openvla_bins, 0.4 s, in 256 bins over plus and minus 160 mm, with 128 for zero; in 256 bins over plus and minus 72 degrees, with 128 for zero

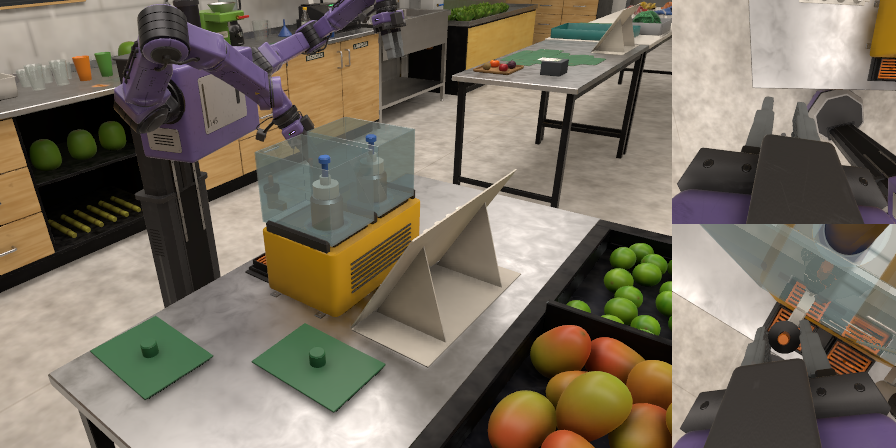R -51 -165 1417, 53 75 39, 2 45 -89, 37. L 183 -523 1670, 24 94 23, -75 33 -58, 26. Base. Camera 718, -4 -89 -45

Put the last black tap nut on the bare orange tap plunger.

129 128 129 131 185 157 73 128 128 128 128 128 128 69 128 128 128
